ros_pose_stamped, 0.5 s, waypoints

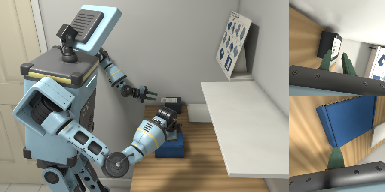R 510 6 135, 20 46 -86, 0 88 47, 0. L 375 576 108, 91 28 -32, 33 0 94, 29. Base. Camera 486 -1110 865, -10 91 -41, 100 9 -4
right_pose: {position: {x: 0.5105, y: 0.0058, z: 0.1350}, orientation: {x: 0.022, y: 0.965, z: 0.242, w: 0.099}}
right_gripper: {position: 0.0000}
left_pose: {position: {x: 0.3748, y: 0.5765, z: 0.1078}, orientation: {x: 0.514, y: 0.629, z: 0.486, w: 0.323}}
left_gripper: {position: 0.0290}
base: {forward: 0.0000, left: 0.0000, turn_left: 0.000}

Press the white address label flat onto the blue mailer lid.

right_pose: {position: {x: 0.5107, y: 0.0059, z: 0.1347}, orientation: {x: 0.022, y: 0.965, z: 0.242, w: 0.099}}
left_pose: {position: {x: 0.4238, y: 0.5845, z: 0.0854}, orientation: {x: 0.514, y: 0.629, z: 0.485, w: 0.323}}
base: {forward: 0.0001, left: 0.0000, turn_left: 0.000}
